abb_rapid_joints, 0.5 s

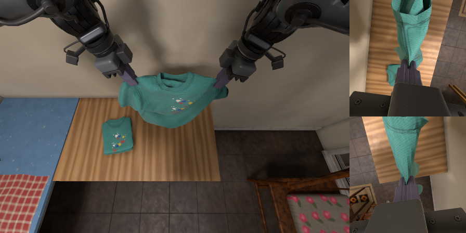R joints 126 36 -110 99 -72 36 67, 500 -144 564, 0 26 -96, 100 0 0, 3. L joints 125 34 -106 96 -76 36 66, 501 133 579, 0 -26 -97, -100 0 0, 4. Torso joints 756. Base. Head 0 66. Camera 220 0 926, 41 0 -91, 0 -100 0
T_ROB_R: MoveAbsJ [126.4,35.8,-110.1,98.6,-72.4,35.9,66.7], vmax, fine, tool0;
T_ROB_R: g_MoveTo 3.1;
T_ROB_L: MoveAbsJ [125.1,34.3,-106.1,96.4,-76.2,36.1,66.0], vmax, fine, tool0;
T_ROB_L: g_MoveTo 3.7;
Set_torso [755.8];
Set_base [0.0,0.0,0.0];
Set_head [0.0,65.9];

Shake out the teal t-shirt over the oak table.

T_ROB_R: MoveAbsJ [135.0,33.8,-119.0,98.3,-66.7,42.7,68.1], vmax, fine, tool0;
T_ROB_R: g_MoveTo 0.0;
T_ROB_L: MoveAbsJ [136.0,31.8,-118.4,96.4,-67.6,44.7,68.0], vmax, fine, tool0;
T_ROB_L: g_MoveTo 0.0;
Set_torso [754.2];
Set_base [-0.2,-0.1,0.0];
